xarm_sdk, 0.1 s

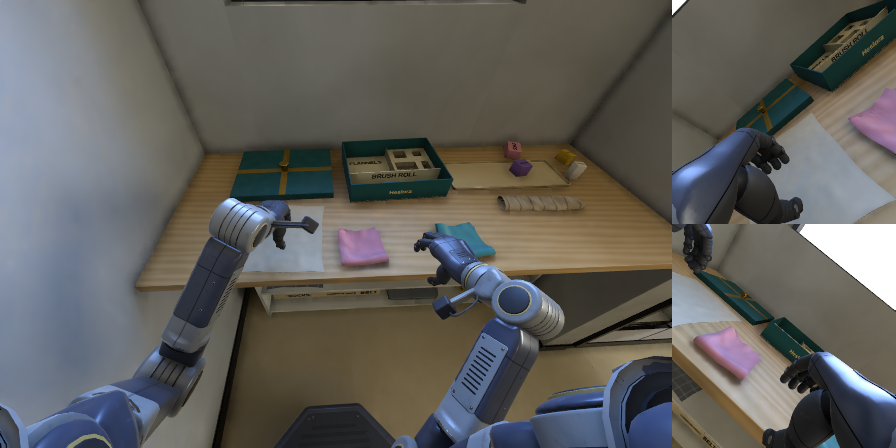R 426 -231 917, 37 9 -92, 90 19 38, 61, tips 15 9 124, 21 85 126, 4 85 125, -12 86 122, -28 87 109. L 517 103 937, 14 -1 -99, -99 7 -14, 45, tips 15 -17 125, 21 -77 125, 4 -77 126, -13 -78 121, -28 -79 109. Base. Camera 112 -4 1415, 67 -4 -74, -5 -100 0
right.set_servo_cartesian([426.3, -230.8, 916.6, 157.4, -0.5, 102.2])
right.set_gripper_position(542)
right.move_thumb(14.8, 8.9, 124.4)
right.move_index(20.9, 85.4, 125.7)
right.move_middle(3.9, 84.8, 125.1)
right.move_ring(-12.4, 85.9, 122.0)
right.move_little(-27.9, 87.5, 109.5)
left.set_servo_cartesian([516.6, 103.1, 937.2, -172.0, -0.3, -93.9])
left.set_gripper_position(401)
left.move_thumb(15.0, -16.9, 124.8)
left.move_index(20.8, -77.2, 125.4)
left.move_middle(3.9, -77.2, 125.7)
left.move_ring(-12.6, -77.5, 121.4)
left.move_little(-27.9, -79.3, 109.3)
base.move(0.0, 0.0, 0.0)

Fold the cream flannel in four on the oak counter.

right.set_servo_cartesian([425.7, -219.4, 913.5, 153.8, -0.5, 104.7])
right.set_gripper_position(650)
right.move_thumb(14.8, 2.6, 124.4)
right.move_index(20.9, 91.5, 125.6)
right.move_middle(3.9, 90.9, 125.1)
right.move_ring(-12.4, 92.1, 122.0)
right.move_little(-26.9, 90.7, 108.5)
left.set_servo_cartesian([513.6, 111.2, 935.7, -170.1, -0.3, -94.4])
left.set_gripper_position(656)
left.move_thumb(15.0, 0.1, 124.8)
left.move_index(20.8, -94.2, 125.4)
left.move_middle(3.9, -94.1, 125.7)
left.move_ring(-12.6, -94.5, 121.4)
left.move_little(-27.9, -95.3, 106.3)
base.move(0.0, 0.2, 0.0)
